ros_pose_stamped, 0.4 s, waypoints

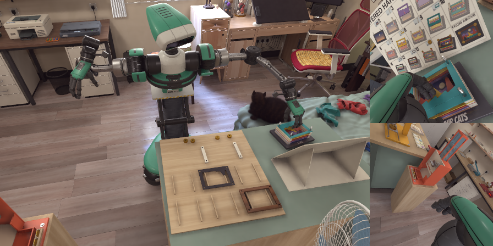R 327 -449 309, 0 0 -100, 76 -65 0, 96, tips 15 -12 123, 21 106 124, 4 106 125, -13 107 122, -28 104 102. L 487 603 69, 2 0 -100, -95 -31 -2, 42, tips 15 -18 125, 24 -76 126, 7 -75 125, -10 -40 65, -22 -39 59. Base. Camera 1336 -154 925, -74 13 -66, 18 98 0
right_pose: {position: {x: 0.3269, y: -0.4490, z: 0.3088}, orientation: {x: -0.908, y: -0.418, z: 0.000, w: 0.001}}
right_gripper: {position: 0.0960}
right_thumb: {thumb_x: 0.0150, thumb_y: -0.0121, thumb_z: 0.1231}
right_index: {index_x: 0.0211, index_y: 0.1057, index_z: 0.1242}
right_middle: {middle_x: 0.0040, middle_y: 0.1063, middle_z: 0.1253}
right_ring: {ring_x: -0.0125, ring_y: 0.1067, ring_z: 0.1216}
right_little: {little_x: -0.0281, little_y: 0.1044, little_z: 0.1022}
left_pose: {position: {x: 0.4866, y: 0.6025, z: 0.0692}, orientation: {x: -0.808, y: 0.589, z: -0.010, w: 0.005}}
left_gripper: {position: 0.0422}
left_thumb: {thumb_x: 0.0150, thumb_y: -0.0183, thumb_z: 0.1246}
left_index: {index_x: 0.0238, index_y: -0.0758, index_z: 0.1256}
left_middle: {middle_x: 0.0067, middle_y: -0.0752, middle_z: 0.1251}
left_ring: {ring_x: -0.0102, ring_y: -0.0402, ring_z: 0.0653}
left_little: {little_x: -0.0216, little_y: -0.0390, little_z: 0.0590}
base: {forward: 0.0000, left: 0.0000, turn_left: 0.000}

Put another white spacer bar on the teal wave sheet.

right_pose: {position: {x: 0.3269, y: -0.4492, z: 0.3084}, orientation: {x: -0.907, y: -0.422, z: 0.000, w: 0.000}}
right_thumb: {thumb_x: 0.0149, thumb_y: -0.0120, thumb_z: 0.1231}
right_middle: {middle_x: 0.0039, middle_y: 0.1063, middle_z: 0.1253}
left_pose: {position: {x: 0.4909, y: 0.5859, z: 0.1209}, orientation: {x: -0.806, y: 0.592, z: -0.012, w: 0.002}}
left_thumb: {thumb_x: 0.0144, thumb_y: -0.0180, thumb_z: 0.1246}
left_index: {index_x: 0.0238, index_y: -0.0764, index_z: 0.1256}
left_middle: {middle_x: 0.0066, middle_y: -0.0753, middle_z: 0.1250}
left_ring: {ring_x: -0.0103, ring_y: -0.0405, ring_z: 0.0653}
left_little: {little_x: -0.0216, little_y: -0.0388, little_z: 0.0597}
